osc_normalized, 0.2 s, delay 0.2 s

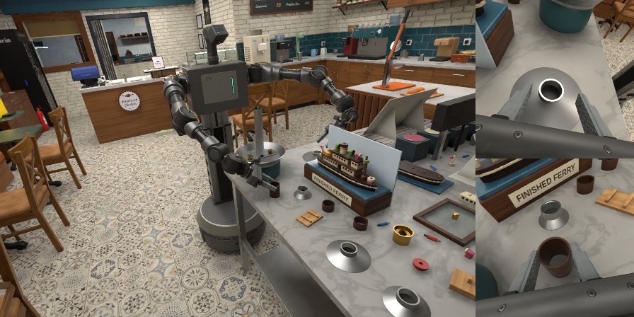R 733 21 56, 34 75 -57, 91 -42 0, 47. L 516 451 81, 0 -82 -58, -100 0 1, 68. Base. Camera 1598 -412 680, -85 28 -44, 35 93 -9

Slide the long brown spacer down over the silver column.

[-0.058, 0.013, 0.241, 0.000, 0.000, 0.000, 0.24, 0.000, 0.000, 0.000, 0.000, 0.000, 0.000, -0.23, 0.000, 0.000, 0.000]
